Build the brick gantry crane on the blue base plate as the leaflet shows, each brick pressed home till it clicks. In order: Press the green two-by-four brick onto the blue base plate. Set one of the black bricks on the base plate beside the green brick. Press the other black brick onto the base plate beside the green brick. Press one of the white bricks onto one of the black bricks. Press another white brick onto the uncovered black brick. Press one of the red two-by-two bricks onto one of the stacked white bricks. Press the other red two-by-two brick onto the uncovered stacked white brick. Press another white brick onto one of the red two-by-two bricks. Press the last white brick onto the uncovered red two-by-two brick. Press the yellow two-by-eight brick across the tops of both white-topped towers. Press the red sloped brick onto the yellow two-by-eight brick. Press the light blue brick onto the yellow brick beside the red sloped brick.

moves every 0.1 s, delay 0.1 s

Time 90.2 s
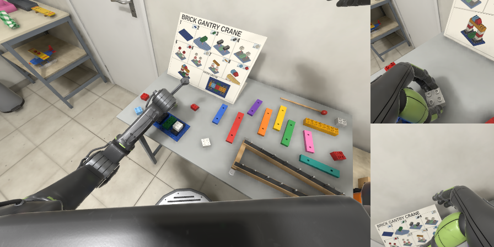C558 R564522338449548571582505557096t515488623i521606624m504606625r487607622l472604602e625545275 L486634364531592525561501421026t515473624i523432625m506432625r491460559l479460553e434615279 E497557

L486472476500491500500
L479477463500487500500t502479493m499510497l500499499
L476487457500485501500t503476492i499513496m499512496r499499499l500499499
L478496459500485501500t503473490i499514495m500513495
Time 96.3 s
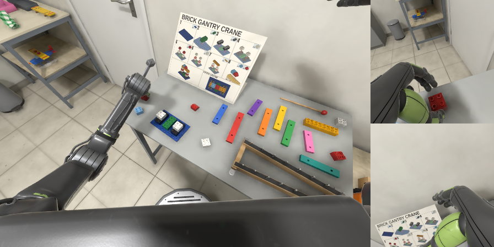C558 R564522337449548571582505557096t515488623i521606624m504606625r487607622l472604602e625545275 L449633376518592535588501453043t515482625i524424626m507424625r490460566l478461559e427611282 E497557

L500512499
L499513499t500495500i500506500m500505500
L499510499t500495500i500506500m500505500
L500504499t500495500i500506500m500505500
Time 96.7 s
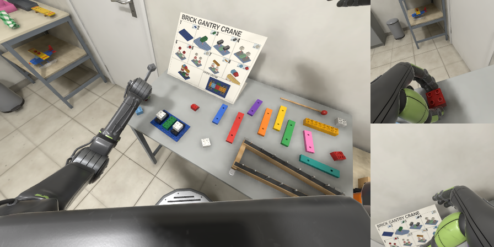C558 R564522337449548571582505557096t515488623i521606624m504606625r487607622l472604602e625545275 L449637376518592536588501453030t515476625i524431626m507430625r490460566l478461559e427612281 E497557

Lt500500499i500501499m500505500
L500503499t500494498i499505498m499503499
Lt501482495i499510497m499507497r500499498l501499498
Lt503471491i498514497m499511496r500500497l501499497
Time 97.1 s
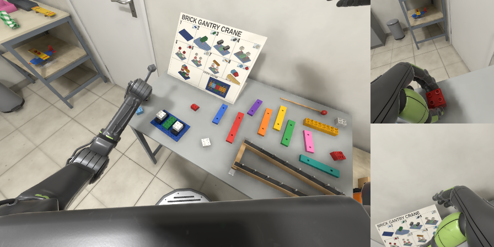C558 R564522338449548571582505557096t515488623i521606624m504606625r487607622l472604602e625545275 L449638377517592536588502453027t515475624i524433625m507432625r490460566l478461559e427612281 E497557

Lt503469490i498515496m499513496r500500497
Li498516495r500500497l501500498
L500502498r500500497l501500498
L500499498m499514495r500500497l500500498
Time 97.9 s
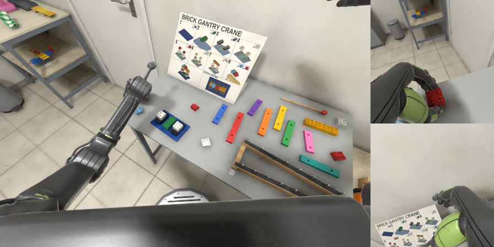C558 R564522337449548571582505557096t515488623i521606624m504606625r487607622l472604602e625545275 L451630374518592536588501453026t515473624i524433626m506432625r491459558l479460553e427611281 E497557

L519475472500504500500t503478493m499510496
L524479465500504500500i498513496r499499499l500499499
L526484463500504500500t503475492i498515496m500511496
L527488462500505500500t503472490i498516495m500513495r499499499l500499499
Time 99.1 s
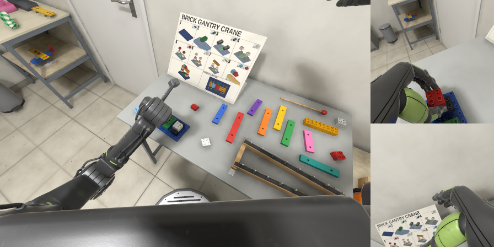C558 R564522338449548571582505557096t515488623i521606624m504606625r487607622l472604602e625545275 L474623343522592534582502442026t515473624i524433626m506432625r490457556l478458551e431619271 E497557

hold
hold
L499502499500501500500
L499505499499502500500
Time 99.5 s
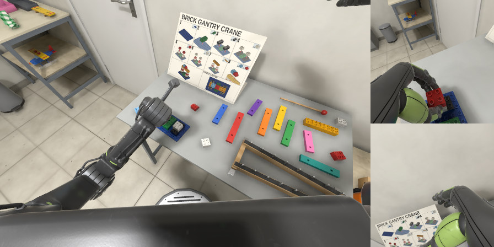C558 R564522338449548571582505557096t515488623i521606624m504606625r487607622l472604602e625545275 L474624343522592533581502442026t515474624i524433626m507432625r490457556l478458551e431619271 E497557

L499504498
L499502498
hold
L501500499t502478493i498513496
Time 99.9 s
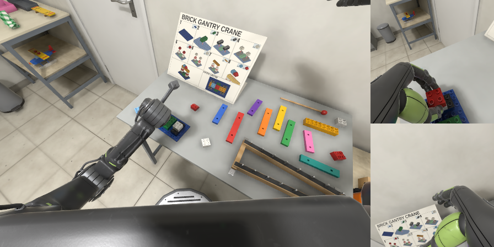C557 R564522338449548571582505557096t515488623i521606624m504606625r487607622l472604602e625545275 L474625342522592533581501441026t515473624i524433626m507432625r490457556l478458551e430619270 E497557

L501501500t502475492i498514496m499511496
L500501501t503472490i498516495m499513495
L498500500t503475492i498514496m499511496
L497501500t503472490i498516495m499512495
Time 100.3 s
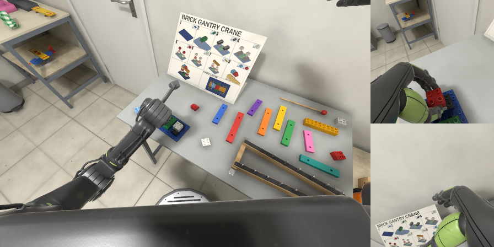C557 R564522338449548571582505557096t515488623i521606624m504606625r487607622l472604602e625545276 L474625343522592532580501441026t515473624i524433626m507432625r490457556l478458551e430619271 E497557

L498506500t503471489m499513495
L500511500
L500511499500500500500
L500507499
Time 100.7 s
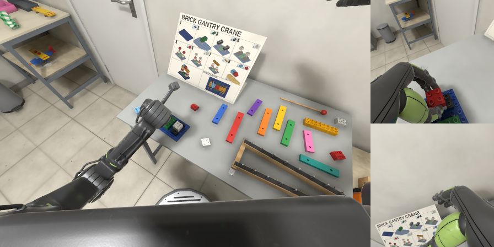C557 R564522338449548571582504557096t515488623i521606624m504606625r487607622l472604602e625545276 L474627343523591534580502441026t516473624i524433625m506433624r490457556l478458551e430620270 E497557

L500502499e498498502
L499496499
L499496499
Lt502474491i497515495m500511496
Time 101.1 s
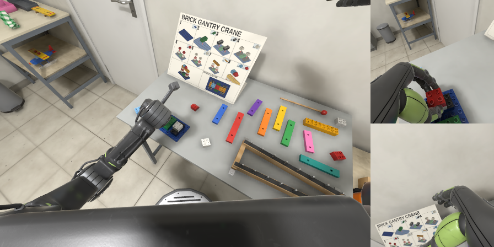C558 R564522338449548571582505557096t515488623i521606624m504606625r487607622l472604602e625545275 L474626343522592532580501441026t515473624i524433625m506432625r490457556l478458551e430619270 E497557

L500497498t502480494i498512497m500509497
hold
hold
Lt503479494
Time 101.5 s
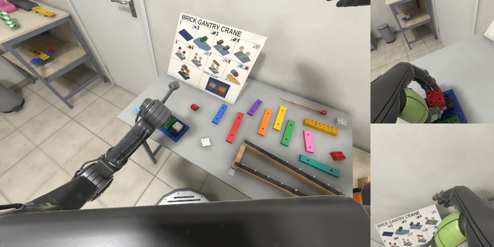C558 R564522338449548571582505557096t515488623i521606624m504606625r487607622l472604602e625545275 L474626343522592533580502441026t515474624i524433626m507432625r490457556l478458551e430619270 E497557

L499500500t501489498i499506499m500504499
L499501499t500499500i500499500m500500501
L499502499t500502500i500498500m500498500
Lt500504500i500496500m500496500
Lt500507499i500492499m500492499r500501502l500501501
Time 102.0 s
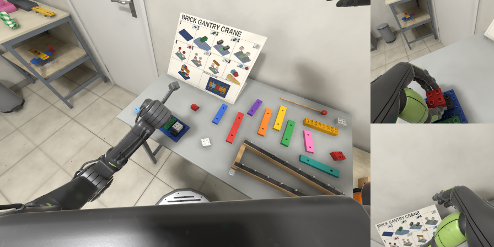C557 R564522338449548571582505557096t515488623i521606624m504606625r487607622l472604602e625545275 L474627343522592533580501441032t514477624i524431626m507430625r490457556l478458551e430619270 E497557

Lt500506500i500494500m500494500r500500504l501503503
Lt501503500m499498500r500501504l500501504
Lr500503504l500501503
Ri501500500r500492501l500499501 Lr500502504l500499504
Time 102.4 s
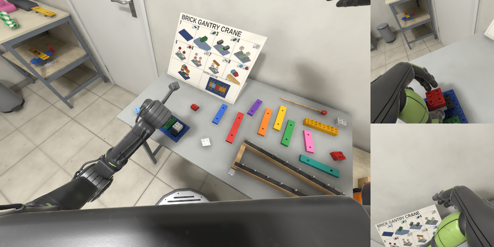C558 R564522338449548571582505557096t515488623i521606624m504606625r487607622l472604602e625545275 L474627343522592533580501441043t515482624i524425626m507425625r490458560l478460554e430620270 E497557

Ri502500500m501500500r500462496l502480507 Lt500499500r500501505l501501504
Rm502500500r502438471l505448498 Ll501501504
Ri502500500m502500500r502448450l507438471 L499499499
Rr503475452l505460452 Lr500500501
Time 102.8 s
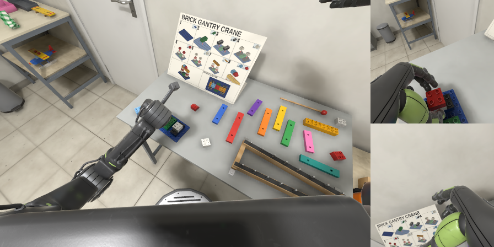C558 R564522338449548571582505557096t515488623i523605624m505606625r488552605l475564606e625545275 L474627343522592533580501441042t515481624i524425626m506425625r490460565l479461559e430620270 E497557

Rr501496474
Rl500501483
Rr500500498l501500498
R504503497498498499500t500511501i500485501m500488500r500500499l500501498 L499495499
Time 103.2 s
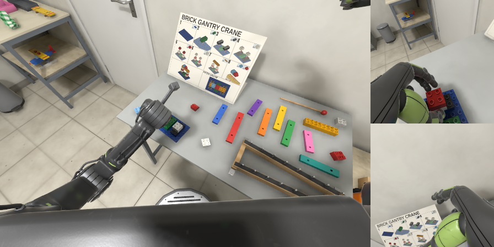C558 R564522338449548571582505557096t515488623i524605624m506606625r490540567l478539561e625545275 L474627343522592533580501441041t515481624i524425626m506425625r490460566l479461559e430620270 E497557

R513511493495495496500t500512501 L499488499
R524520489491492493500t500514501i500488500m500488500 L499479499500501500500t500501500i500499499m500498500
R533528485488489490500t500512500i500489500m500488500 L497471498500503501500
R536531484488487488500t500512500i500488500m500488500 L491466497499508503500i500499500e498491514
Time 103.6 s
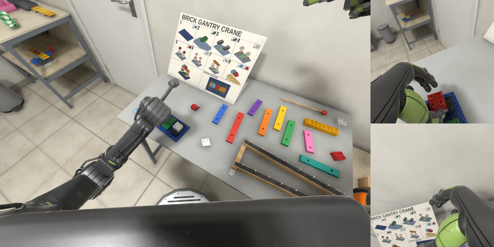C558 R572529334447559560577504563074t515502624i524589625m506593625r490540566l478539560e632548258 L474620342523592532580501440042t515482624i524424625m506424625r490460566l479461559e431617274 E497557

R534530485489488488500t500512500i500488500m500488500 L483467496497516506500t500501500e502497505
R532530485489488487500t500510500i500495500m500493500 L476469496496522509500e515506496
R534533485488487486500t500503500i500497500m500495500 L472474494496526512500
R538537484489486484500t500502500m500496500 L470479493497530514500
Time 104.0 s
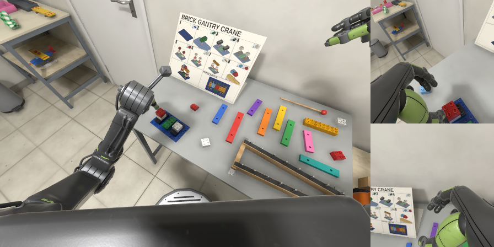C557 R587544327451578538565503576048t515516625i524577626m506579625r490540566l478539560e634546235 L466606341521595522561505421044t515482624i524424625m506423625r490460566l479461559e431617275 E497557

R539538483490486483500i500497500m500498500 L468482492499532514500
R538539483490486482500t500508499i499495499m500496499r500500498l501500498e495495470 L469484491500532514500
R538540483491486482500t500502500i500499500m500498500r500500499l501500500e495498474 L470486491502532514500
R538540483492486482500i500502500m501500500 L470488491504532513500
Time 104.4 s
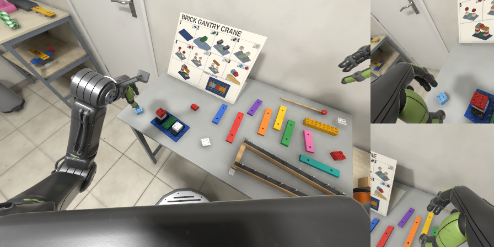C557 R608565318470594513545502589039t515520624i523573625m506575625r490540565l479539559e632544220 L451598337506599513509513401044t515483624i524424625m506423625r490460566l479461559e412611273 E497557

R538541482493486481500m500501500r500500501 L469489490506532513500
R537541482494486481500m500501500 L469490490507532512500
R536541483496486481500 L469491490508532511500
R535543483497487480500 L468491490510532509500
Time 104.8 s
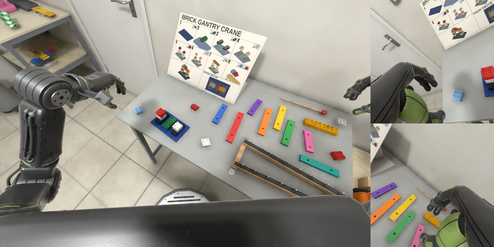C557 R624582311492600500528502596043t515518624i524576625m506576625r490540566l479539560e629541211 L438595334497598521465519408044t515483624i524424625m506423625r490460566l479461559e394605260 E497557

R534544483497487481500 L468492490511532508500e476491462
R534545483498487481500 L468493490512532507500e485494467
R533546484500488482500e496500490 L470494491512530505500e491498475
R531548485500489484500e498504494 L473494492511526503500e495499485
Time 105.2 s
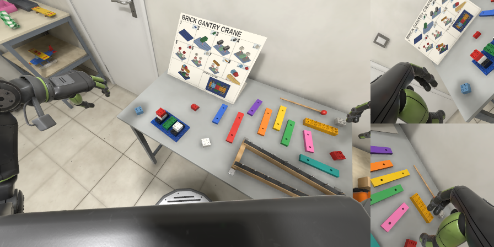C557 R643605302524597498507500600043t515518624i524576625m506576625r490540566l479539560e627540206 L423591330502591541421527445044t515483624i524424625m506423625r490460566l479461559e386602246 E497557

R525548488500491487500e501507500 L484497496507515502500
R517545491501493490500e503510504 L495499500502505501500
R509535496501496494500e503514503 L500500501
R503523499e503511504
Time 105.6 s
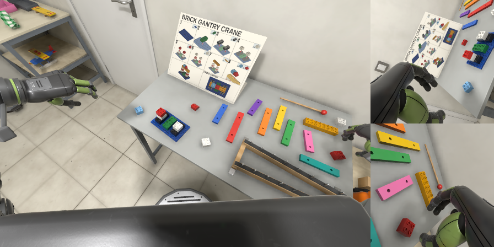C557 R651622298538592502496500600043t515518624i524576625m506576625r490540566l479539560e628544207 L419589329507588546414529458044t515483624i524424625m506423625r490460566l479461559e386602245 E497557

R500511500
hold
hold
L499500500
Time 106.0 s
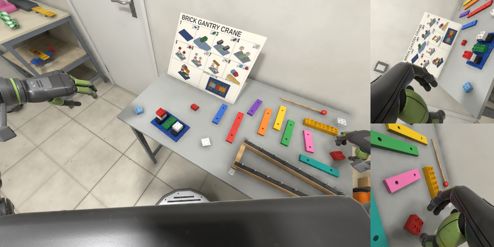C557 R652627298539592502495500600043t515518624i524576625m506576625r490540566l479539560e628545207 L419590329507589546414529458044t515483624i524424625m506423625r490460566l479461559e386602245 E497557

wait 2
L499501501
hold
L500501501
hold
